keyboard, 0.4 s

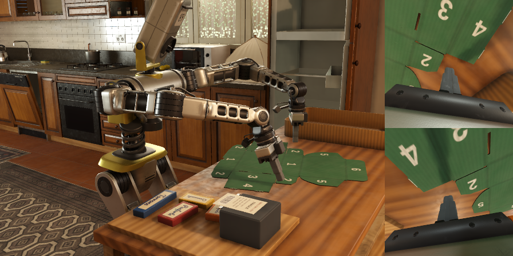R 268 507 1263, 35 93 -12, 50 -8 86, 0. L 417 508 1682, 0 100 0, 12 0 99, 0. Base. Camera 1405, -1 26 97, 100 3 0

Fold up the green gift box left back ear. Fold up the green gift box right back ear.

R> d2 f8 w5 L> a1 f8 s2
